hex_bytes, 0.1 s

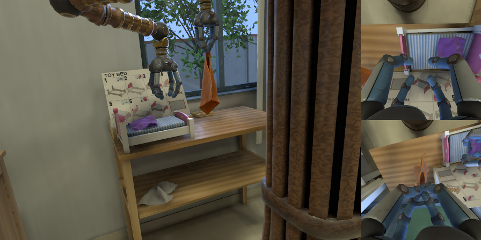R 140 -13 1295, 0 100 0, -81 0 58, 0, tips 0 -5 176, 12 -1 180, -1 12 178, -12 1 178. L -84 178 1145, 0 100 0, -42 0 -91, 61, tips 0 40 179, 40 0 179, 0 -40 179, -40 0 179. Base. Camera 1144, -2 26 97, 100 8 0

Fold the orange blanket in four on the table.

8158197FE8037FE898FFF800800800800800800800800800800800800800800800800800800B08800800800800800800800800800800800800800800800
